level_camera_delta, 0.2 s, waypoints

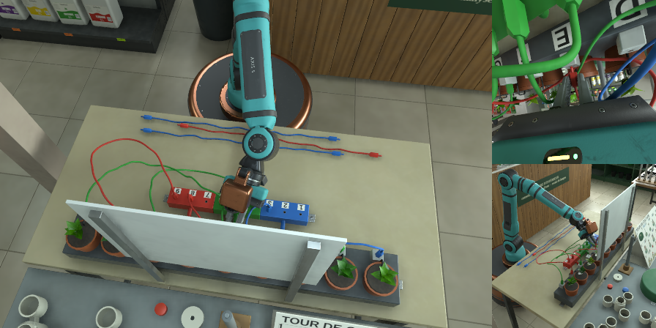R -55 918 326, -35 51 -79, 92 0 -40, 15. Camera 1023, -2 87 48, 100 2 0

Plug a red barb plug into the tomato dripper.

R498501497500501500485
